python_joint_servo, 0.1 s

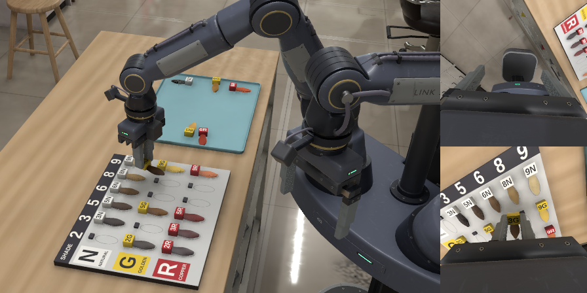R joints -23 39 -65 94 21 57 25, 447 -393 927, -1 0 -100, -93 -38 1, 23. L joints -32 19 -5 78 -16 92 28, 432 109 1153, 0 0 -100, 0 -100 0, 110. Torso joints 493. Camera 952 540 1748, -49 -63 -59, -80 59 3
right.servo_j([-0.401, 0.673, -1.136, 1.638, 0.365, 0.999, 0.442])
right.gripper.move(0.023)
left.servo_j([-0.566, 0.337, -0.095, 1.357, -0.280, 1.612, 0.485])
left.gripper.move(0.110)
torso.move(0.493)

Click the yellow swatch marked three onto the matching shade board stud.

right.servo_j([-0.454, 0.739, -1.052, 1.572, 0.360, 1.010, 0.437])
right.gripper.move(0.000)
